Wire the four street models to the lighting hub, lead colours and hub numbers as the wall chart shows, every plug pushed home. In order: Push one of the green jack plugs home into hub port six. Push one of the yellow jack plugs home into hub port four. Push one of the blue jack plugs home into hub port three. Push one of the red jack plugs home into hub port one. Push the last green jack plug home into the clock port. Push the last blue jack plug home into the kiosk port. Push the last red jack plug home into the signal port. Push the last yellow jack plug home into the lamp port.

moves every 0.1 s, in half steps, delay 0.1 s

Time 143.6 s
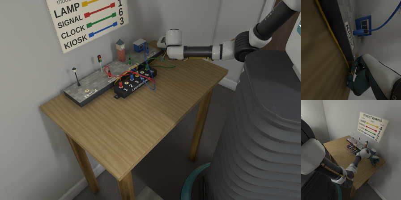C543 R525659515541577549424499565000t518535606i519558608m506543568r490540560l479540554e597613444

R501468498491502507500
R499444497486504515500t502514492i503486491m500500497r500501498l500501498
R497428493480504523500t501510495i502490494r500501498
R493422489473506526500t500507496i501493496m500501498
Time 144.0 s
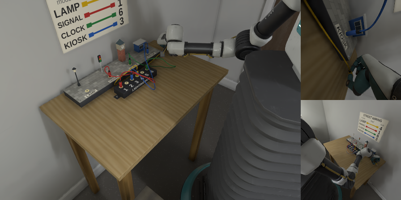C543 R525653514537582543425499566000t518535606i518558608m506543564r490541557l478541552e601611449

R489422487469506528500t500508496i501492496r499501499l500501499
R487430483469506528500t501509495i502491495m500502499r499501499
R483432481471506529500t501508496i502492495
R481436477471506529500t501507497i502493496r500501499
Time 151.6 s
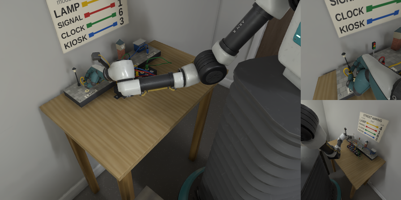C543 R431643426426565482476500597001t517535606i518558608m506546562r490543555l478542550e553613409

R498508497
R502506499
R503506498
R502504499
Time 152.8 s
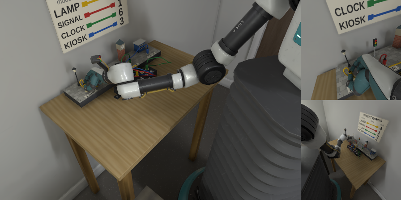C543 R430647425426565481476501597001t517535606i518558608m506546562r490543555l478542550e551612408

R507496499t501508496i500492495
R507494502t501510495i495492495
Rt502512494i496491494
Rt501509496i500492496
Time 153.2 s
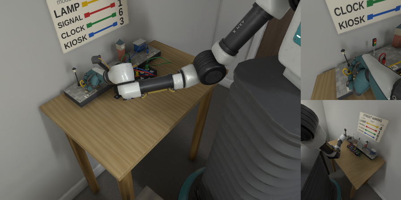C543 R431647425426565481476501597001t517535606i520557608m506546562r490543555l478542550e552612409

hold
hold
R502498499t501513493i502489493m500499501r500500501
R502500499t502515492i503487492
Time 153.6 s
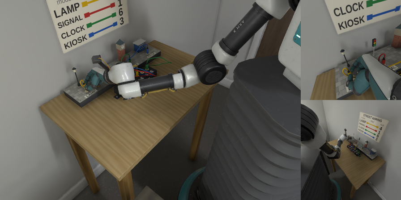C543 R431647426426565481476501597001t517535607i519557608m506546562r490543555l478542550e552612409

R503504500t502517490i503485491
R504506499t503520488i504483489
R504510499t503522485i504480486
R504512499t504525483i505478484r500500499
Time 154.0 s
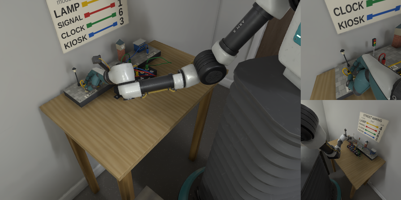C543 R431647426426565481476501597001t517535607i519557608m506545563r490543556l478542550e552612409

Rt504527480i506476481
R503506500t504529477i506474478
hold
Rt505530477
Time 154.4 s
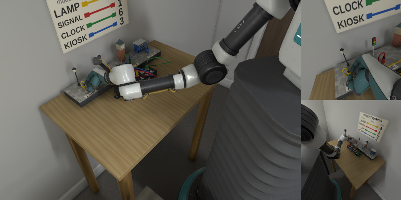C543 R431648426426565481476501597000t518535607i519556608m506545563r490543556l478542550e552613409

hold
R503504500t504527480i506476481r500500501l500499501
R502502499t502517489i503486490m500499505r500499504l500500503
R499496498502500493500t500503497i500500498m500501507r500498508l501497506
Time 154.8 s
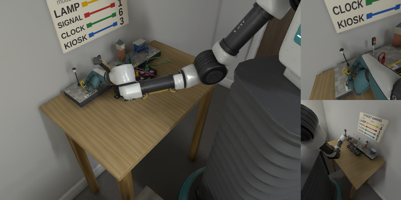C543 R431648426426565481476501597000t518535607i519557608m506545563r490543556l478542551e552613409

R499492498504500482500t500497499i500505500m500499510r500499505l501497508
R498486497506500472500i499506500
R498484497509500467500t500496501r500500502
R498484497511500466500i500501500
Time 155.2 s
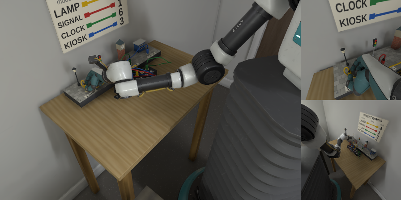C543 R431648426433572483476501597003t518534606i518561608m506543573r490541562l479539558e550611408

R499486496510500464500t500499500r500500502
R499486496510500464500i500499500r500500502
R498488497509500463500
R499488498510500464500r500499501
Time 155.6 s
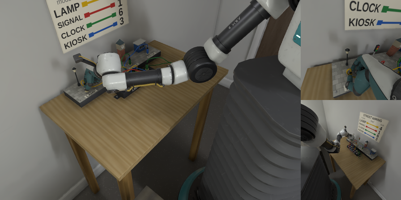C543 R431646426453587488476501597006t518532606i518562608m506543574r490541565l479539559e541606404

R499488498510500464500
R499488498510500464500
R499486498508500468500
R500488497507500477500
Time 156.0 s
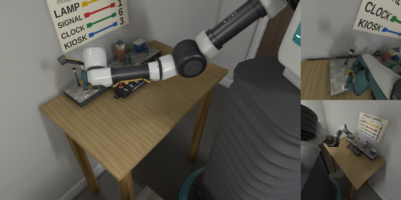C543 R431645426476597494476500597005t518532606i518562608m506543574r490540566l479539559e530596400

hold
R502494499502500496500
hold
hold
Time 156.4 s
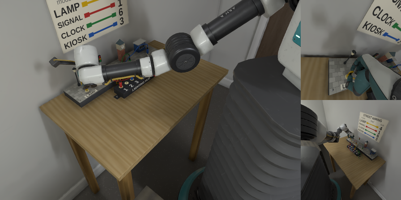C543 R431644426486599497476500597005t518532606i518562608m506543574r490540566l479539559e525591398

R505496496
R508494494
R509490495
R512488498
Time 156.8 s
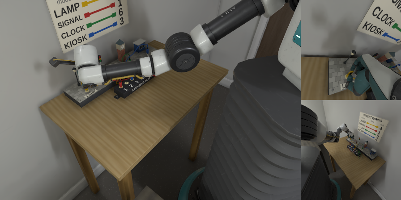C543 R432644425486599497476500597005t518532606i518562608m506543574r490540566l479539559e526591398

hold
hold
hold
R501494504t500504500i500497500
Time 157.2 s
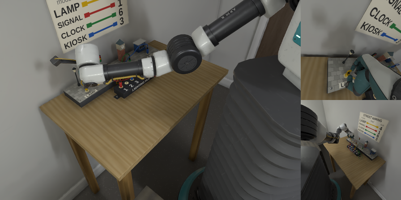C543 R433643425486599497476500597005t518532606i518562608m506543574r490540566l479539559e527592399

R501494507t500507497i501493497m500500499r500500499l500501499
R499496506t500503500i500497500m500501500r500500501l500501500
R497502500t501508496i502492496m500500499r500500499l500500499
R496502498t500499502i500501502m500500501r500500501l501500501
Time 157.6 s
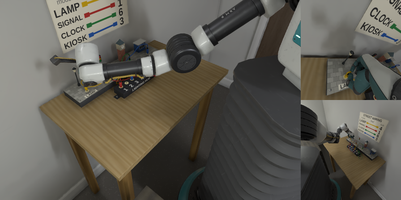C543 R432643426486599497476500597000t518538605i519556606m506543573r490540566l478539559e526591399

R498504497t501505498i501493497m500500499r500500499l501500499
R498502497t500496503i499504503m500500501r500500501l500500501
Rt500496503i499504502
Rt500495503i499505502l500500501
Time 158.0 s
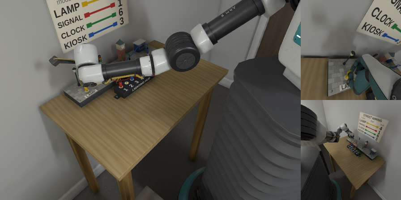C543 R431644426486599497476500597000t517539604i519557608m506543574r490540566l478539559e525590399

R503502498t500494504
Ri500500499
hold
Ri500499500
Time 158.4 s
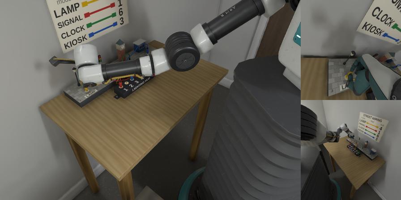C543 R431644426486599497476500597002t517534607i518559608m506543574r490540566l479539560e525590399

hold
hold
R505496496t501500500
Rt501501500
